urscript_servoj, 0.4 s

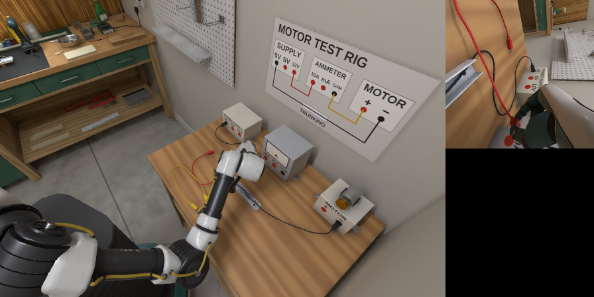R joints 27 33 94 50 -66 -74, 612 -391 73, 58 -31 -75, 47 89 -1, 2, tips 15 35 124, 16 59 125, 7 44 66, -10 41 58, -22 41 53. Torso joints 305. Base. Camera 88 -530 767, 57 30 -76, 43 -90 -3
servoj([0.4777, 0.5737, 1.6449, 0.8669, -1.1582, -1.2884])
rq_move(250)
set_thumb([0.015, 0.035, 0.124])
set_index([0.016, 0.059, 0.125])
set_middle([0.007, 0.044, 0.066])
set_ring([-0.010, 0.041, 0.058])
set_little([-0.022, 0.041, 0.053])
set_torso([0.305])
set_base([0.000, 0.000, 0.0000])

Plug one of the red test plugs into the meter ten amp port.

servoj([0.4922, 0.6024, 1.6075, 0.9077, -1.1441, -1.3172])
rq_move(254)
set_thumb([0.016, 0.040, 0.123])
set_index([0.017, 0.054, 0.124])
set_middle([0.006, 0.044, 0.066])
set_ring([-0.011, 0.042, 0.058])
set_little([-0.021, 0.041, 0.052])
set_base([0.000, 0.000, -0.0003])
